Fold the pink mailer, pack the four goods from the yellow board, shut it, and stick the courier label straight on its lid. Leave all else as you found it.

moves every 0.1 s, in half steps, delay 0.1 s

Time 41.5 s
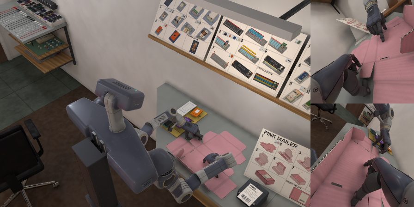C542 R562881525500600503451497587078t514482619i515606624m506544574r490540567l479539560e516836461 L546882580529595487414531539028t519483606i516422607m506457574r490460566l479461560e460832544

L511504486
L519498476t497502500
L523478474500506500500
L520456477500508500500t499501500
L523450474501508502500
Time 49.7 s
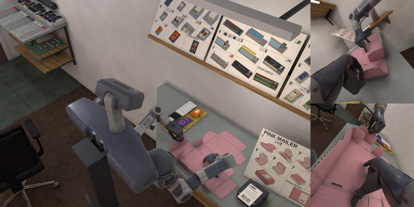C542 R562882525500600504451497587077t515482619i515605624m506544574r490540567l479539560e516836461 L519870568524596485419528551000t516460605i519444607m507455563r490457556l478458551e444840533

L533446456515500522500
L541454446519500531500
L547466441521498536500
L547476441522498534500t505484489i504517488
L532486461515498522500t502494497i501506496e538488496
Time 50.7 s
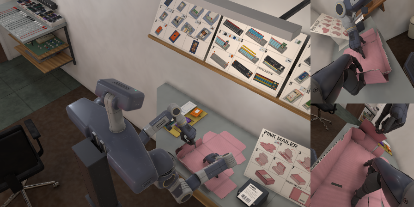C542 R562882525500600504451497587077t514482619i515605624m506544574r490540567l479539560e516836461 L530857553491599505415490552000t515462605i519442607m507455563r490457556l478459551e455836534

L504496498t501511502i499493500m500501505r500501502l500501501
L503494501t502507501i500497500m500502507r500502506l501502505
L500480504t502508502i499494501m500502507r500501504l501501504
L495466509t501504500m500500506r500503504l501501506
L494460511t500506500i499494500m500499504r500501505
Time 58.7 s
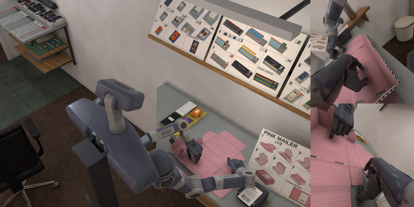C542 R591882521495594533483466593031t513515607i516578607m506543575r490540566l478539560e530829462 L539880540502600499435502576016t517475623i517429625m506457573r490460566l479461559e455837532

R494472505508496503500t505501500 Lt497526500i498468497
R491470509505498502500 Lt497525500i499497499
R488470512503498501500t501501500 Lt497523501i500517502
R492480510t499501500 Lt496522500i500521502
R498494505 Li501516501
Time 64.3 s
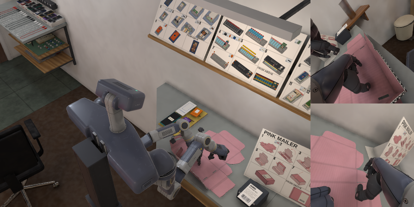C542 R573864530498600499597502522029t515516607i516578607m506543575r490540566l478539560e502837467 L540880540501600501436500576039t516488624i514412625m506457574r490460566l479461559e456836532

R514504491507466497500 Li502517499
R520506486512448492500 Li502515499
R523508483514442491500 Lt502495500i502515499
R523508483514442491500 Lt502495500
R524508485514442491500 Lt502494500
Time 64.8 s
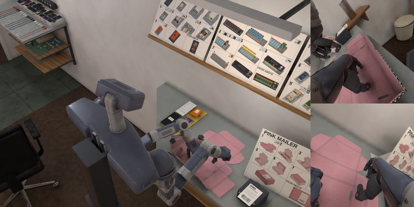C542 R578865527501600508581494559029t515516607i516578607m506543575r490540566l478539560e502840458 L540880540501600501435500576033t516488624i515422625m506457574r490460566l479461559e456836533

R526508484514442491500 Li501508499
R526508484514442491500 Li501508500
R525508486514442491500e534492515 Lt502493500i502507500
R525508486514442491500
R525506486513442490500 Li502505500
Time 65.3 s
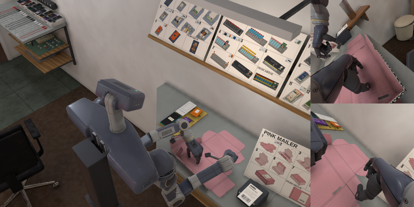C542 R584867523501598521537480590029t515516607i516578607m506543575r490540566l478539560e510838459 L540880540502600501435500576033t516488624i515423625m506457574r490460566l479461559e455836533

R526508484513442490500 Li501505500
R526518484512446492500
R523538487510454493500 Lt501493500i501504500
R514542491506466495500
R505524496503482497500 Li501503500
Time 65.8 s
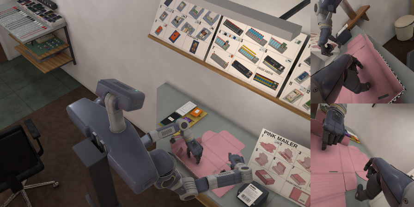C542 R591874520495595532489468594029t515516607i516578607m506543575r490540566l478539560e527831462 L540880540502600501435501576032t517487624i516422625m506457574r490460566l479461559e455836533

Lt500493500i500503500
Li500502501
R499502503 Lt500493501
Li501502501
Li501501500
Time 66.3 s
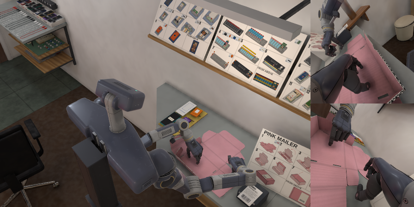C542 R591875519495595532484467593029t515516607i516578607m506543575r490540566l478539560e528831462 L539880540502600500435501576032t516486625i515422626m506457574r490460566l479461559e455836533

hold
Li501500500
Lt500495500
R499498503
hold
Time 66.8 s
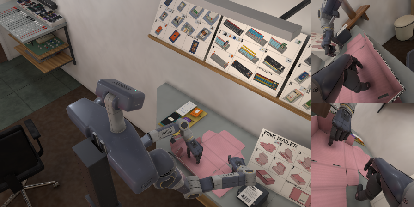C542 R591875520495595532484467593029t515516607i516578607m506543575r490540566l478539560e528831462 L539880540501600501435500576032t516486625i515421625m506457574r490460566l479461559e455836533

Lt500495499i501499500
R500502500 Li500499500
R500506500 Lt499496499
R501530502 Li500499501
R502556504 Lt500496500
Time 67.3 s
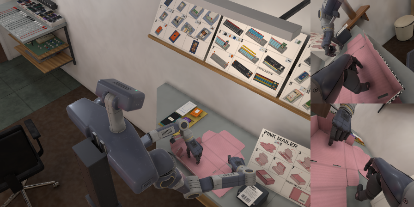C542 R591878520495595532484467593029t515516607i516578607m506543575r490540566l478539560e529830462 L539880540501600501435501576032t516486624i515421625m506457574r490460566l479461559e455836533

R501546502 Li501498501
Lt500496501
R498510501
R497510503 Lt500497501
R491510513t500499500
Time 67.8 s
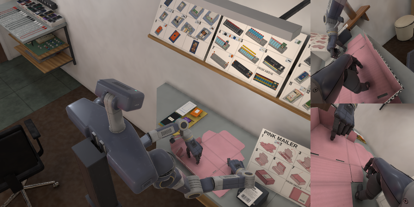C542 R591882520495595532485468593029t516517607i516578607m506543575r490540566l478539560e530830462 L539880540502600501435501576031t516485624i515420625m506457574r490460566l479461559e455836533

R483510521 Lt500498501i501498501
R484510518
R490510511 Lt500498500i501496500
hold
R491510509t503501500
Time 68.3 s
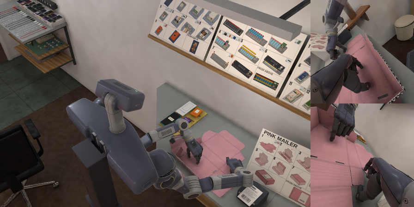C542 R590882522496595532485468594030t514515607i516578607m506543575r490540566l478539560e528831462 L539880540501600501435500576032t516487625i515422625m506457574r490460566l479461559e455836533

R493502508506498504500 Li501495501
R492490506511498504500 Li501494501
R491480509511498504500t504501499 Lt499498501
R489472510508496503500t505502499
R486470513505496502500 Li500493501
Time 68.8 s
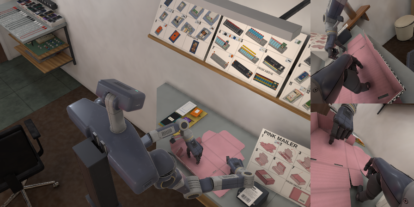C542 R589879522494593537484463591031t514514607i516578607m506543575r490540566l478539560e528831462 L539880540501600501435500576032t516487624i515422625m506457574r490460566l479461559e455837533

R483472517503496501500t505503499
R485484516
R489498510 Li500492501
R501516497495500503500
R510530484489502501500
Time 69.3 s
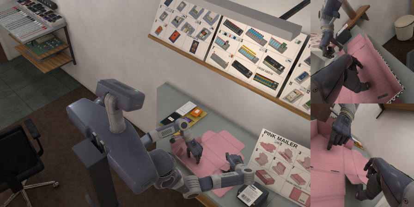C542 R588874523493592538482462591028t516517607i516578607m506543575r490540566l478539560e527831463 L539880540501600501435500576032t516486625i515421626m506457574r490460566l479461559e455836533

R511542486488504499500 Li501491500
R509546491492506497500t499499500 Lt499500500
R505532496495504498500t498499500
R500514500t497499500 Lt498502500
R492504512t497498500
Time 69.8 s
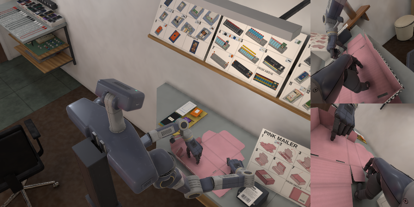C542 R590883521495595530484469594028t518517606i516578607m506543575r490540566l478539560e529830462 L539880541502600501435500576031t516484624i515420625m506457574r490460566l479461559e455836533

R484498523500498500500 Lt498503500
R481480526501494502500t499499500 Li500492500
R483458525500492500500
R482450528497492499500
R474458534496492500500 Lt498503501
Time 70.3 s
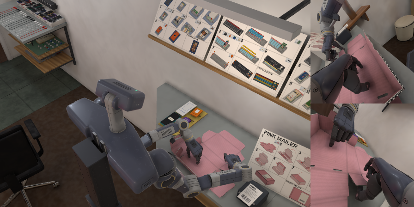C542 R586875527494596529480471593030t515516607i516578607m506543575r490540566l478539560e526831464 L539880540502600500435501576032t516486624i515421625m506457574r490460566l479461559e455837533

R469470538496494500500
R467480542496494500500
R464494545496492500500
R465508547497492499500 Li500491501
R466520545500494500500t501500500 Lt498504501
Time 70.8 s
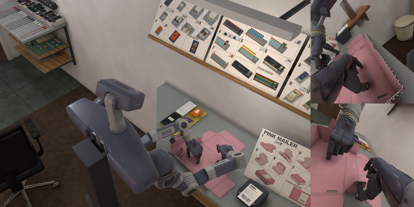C542 R576871539493597524473475593030t515516607i516578607m506543575r490540566l478539560e523831468 L539880540501600501435500576032t516486624i515421625m506457574r490460566l479461559e455836533

R468528541501494502500 Li500490500
R474538534500492500500
R481544524502494499500
R489530514502496499500 Lt499505500
R498506505 Li501494500
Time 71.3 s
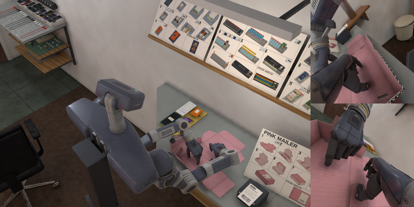C542 R569880546491597524468474591030t516516607i516578607m506543575r490540566l478539560e523830470 L539880540501600501435500576034t515486625i515417625m506457574r490460566l479461559e455836532

R501456502500502500500
R502412499498506501500e489502505 Li501495500
R501420493495524503500
R500454487492546506500
R499482483490558507500 Li500496501
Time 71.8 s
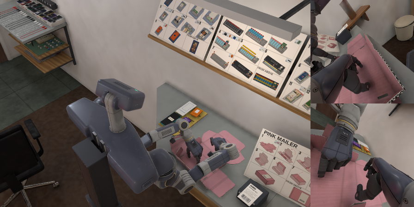C542 R570865545494597523481476595030t516516607i516578607m506543575r490540566l478539560e520831470 L539880540501600501435500576034t516487624i515417625m506457574r490460566l479461559e455836533

R501494484490562507500
R501500484490564507500 Li500497501
R501502484489564505500 Lt499503501
R501502484489562505500 Li500497501
R504500485490562507500 Li500498501
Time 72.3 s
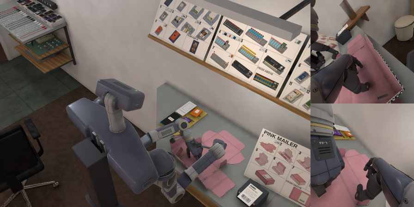C542 R570864540500599514544487589030t516516607i516578607m506543575r490540566l478539560e505839461 L539880540502600500435501576034t515487624i515418626m506457574r490460566l479461559e455836533

R504500485490562507500
R502502486490562507500
R502502486489562505500
R504502485487562506500 Li500498499
R504502485488564508500 Li501499499
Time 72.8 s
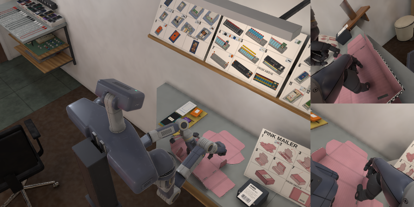C542 R571864535500600504587498549030t516516607i516578607m506543575r490540566l478539560e501839463 L539880540502600500435501576034t515487624i515418626m506457574r490460566l479461559e455836533

R504502485490560507500 Lt500502500
R503500492493538503500e496490529
R501502497496514502500
R500502500 Li500500501
Lt499501501
